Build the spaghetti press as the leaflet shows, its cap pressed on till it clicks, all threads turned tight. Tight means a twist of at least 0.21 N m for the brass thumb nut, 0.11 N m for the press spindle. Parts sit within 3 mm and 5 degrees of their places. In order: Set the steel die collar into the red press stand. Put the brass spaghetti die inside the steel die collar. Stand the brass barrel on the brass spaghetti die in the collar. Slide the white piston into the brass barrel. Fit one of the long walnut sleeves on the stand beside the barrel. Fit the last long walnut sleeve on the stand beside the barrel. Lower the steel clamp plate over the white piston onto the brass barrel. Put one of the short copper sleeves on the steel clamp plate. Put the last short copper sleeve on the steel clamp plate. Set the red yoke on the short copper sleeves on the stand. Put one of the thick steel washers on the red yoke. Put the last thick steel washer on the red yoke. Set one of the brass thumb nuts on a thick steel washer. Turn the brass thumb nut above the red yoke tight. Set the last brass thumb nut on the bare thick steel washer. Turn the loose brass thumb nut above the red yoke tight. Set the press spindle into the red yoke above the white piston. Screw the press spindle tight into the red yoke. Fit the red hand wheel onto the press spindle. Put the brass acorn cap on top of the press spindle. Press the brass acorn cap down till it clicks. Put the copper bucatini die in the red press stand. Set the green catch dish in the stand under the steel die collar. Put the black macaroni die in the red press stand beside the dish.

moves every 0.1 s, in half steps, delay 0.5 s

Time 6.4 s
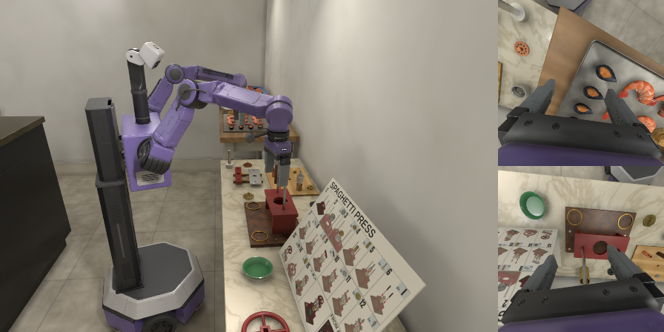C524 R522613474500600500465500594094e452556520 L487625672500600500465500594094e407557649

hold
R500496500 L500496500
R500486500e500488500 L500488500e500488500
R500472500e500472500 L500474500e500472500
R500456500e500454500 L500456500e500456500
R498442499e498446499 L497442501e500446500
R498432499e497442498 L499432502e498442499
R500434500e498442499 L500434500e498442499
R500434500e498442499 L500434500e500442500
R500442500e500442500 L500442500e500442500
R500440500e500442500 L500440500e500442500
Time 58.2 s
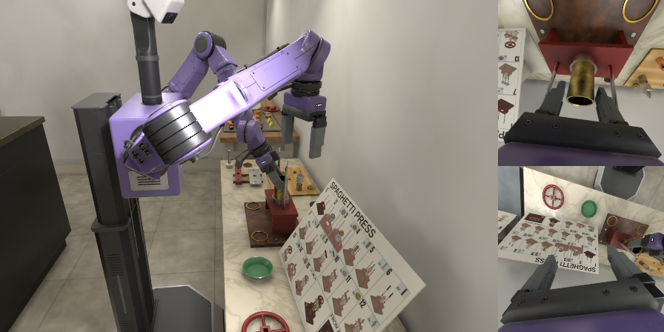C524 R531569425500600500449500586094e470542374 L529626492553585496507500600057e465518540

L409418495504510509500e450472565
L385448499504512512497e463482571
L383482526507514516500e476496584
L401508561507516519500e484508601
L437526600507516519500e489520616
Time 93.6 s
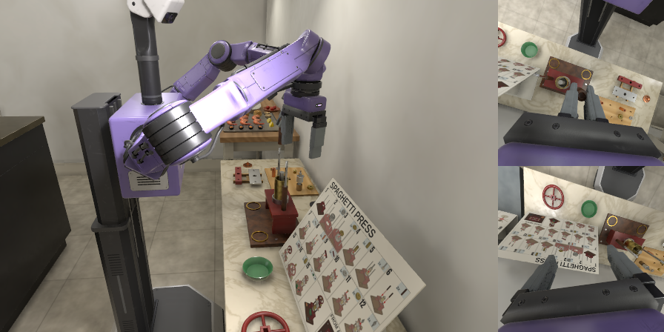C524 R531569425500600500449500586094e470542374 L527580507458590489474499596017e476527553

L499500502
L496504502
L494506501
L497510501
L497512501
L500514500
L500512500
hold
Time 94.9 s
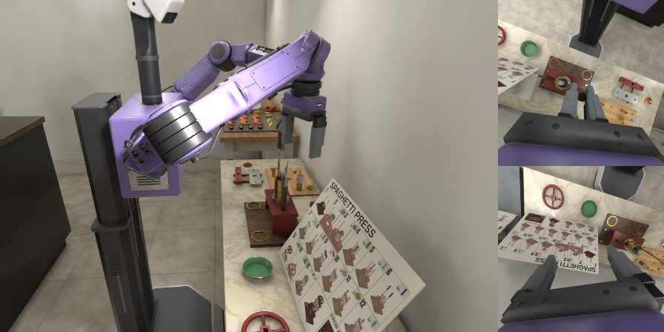C524 R531569425500600500449500586094e470542374 L526584507457590489473499596017e476527553

L499558502
L499574502
L499586502
L500590500
L500592500
L500592500
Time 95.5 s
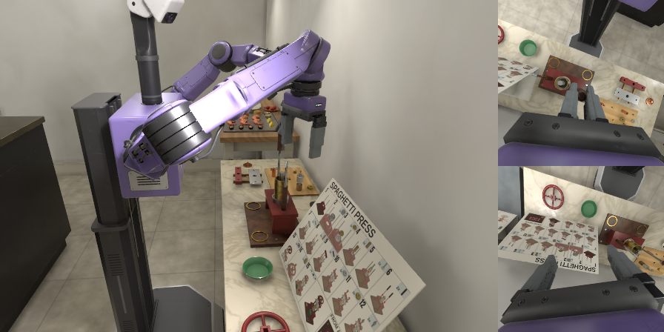C524 R531569425500600500449500586094e470542374 L526588507458590489473499596017e477528554

L500592500
L500592500
L500592500
L500590500e522536499
L499580502e521534501
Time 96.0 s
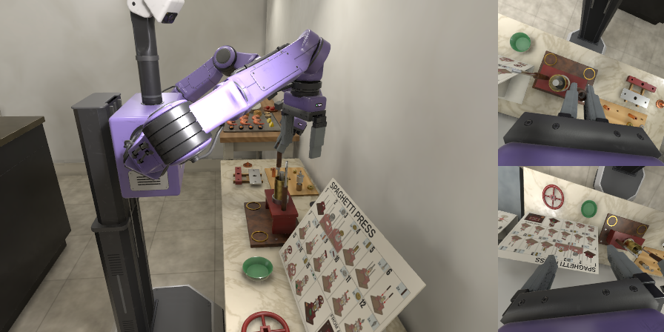C524 R531569425500600500449500586094e470542374 L526605507457590489473499596017e481532555

L499564502e517530503
L499540502e511518502
hold
L500506500
hold
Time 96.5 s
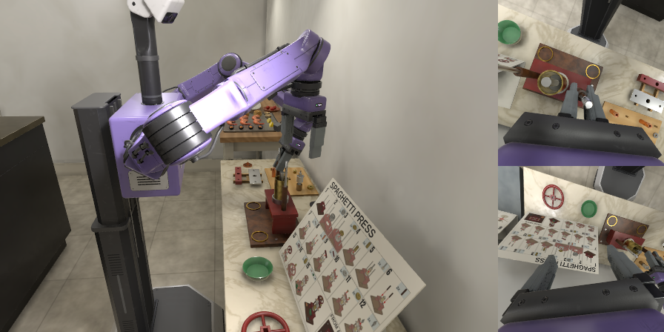C524 R531569425500600500449500586094e470542374 L526623507457590489473499596017e485539554

hold
hold
L500500500500500500511
hold
hold
hold
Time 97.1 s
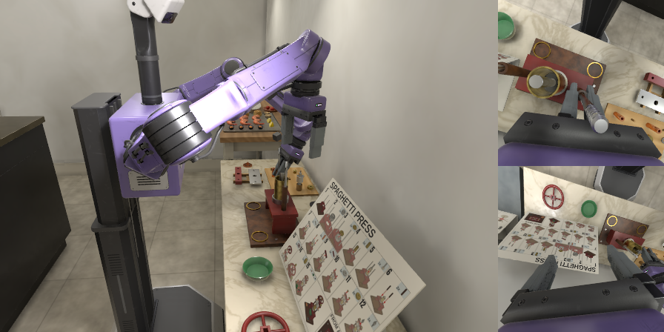C524 R531569425500600500449500586094e470542374 L526628507457590489473499596017e486542554

L500492500
L500478500
L500452500
L499422502
L499396502
L497378501
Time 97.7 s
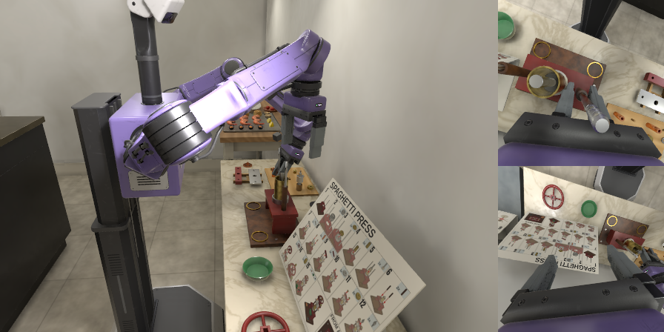C524 R531569425500600500449500586094e470542374 L526628507457590489473499596028e486542554

L499368502
L498364503
L495380516498508499503
L488408538496522495500e472470530
L483456560494538491508
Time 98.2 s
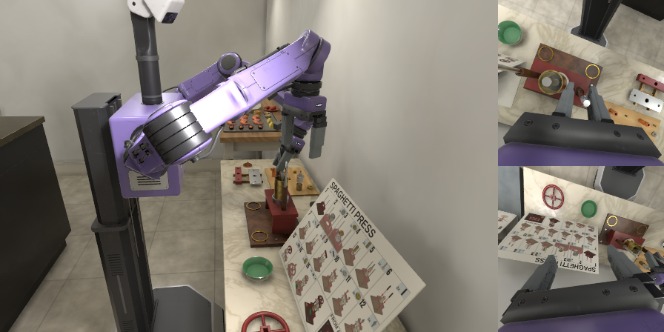C524 R531569425500600500449500586094e470542374 L526611507458590489473500596028e482535555

L480506582490554489500
L478550592490564486513
L477576597488568485500
L476590598489568484504e484520596
L476594598489568484500e484528601
